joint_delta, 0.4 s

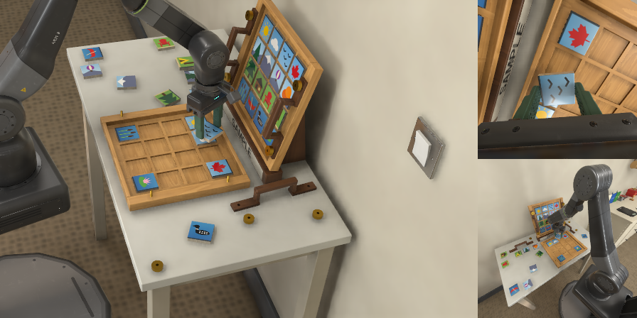R joints 6 41 90 -3 47 68, 540 -126 895, 3 -4 -100, -95 -30 -1, 53. Torso joints 455. Base. Camera -175 -1270 2019, 43 60 -67, 85 -52 8

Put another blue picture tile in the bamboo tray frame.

R531533502490462751490 B500500500
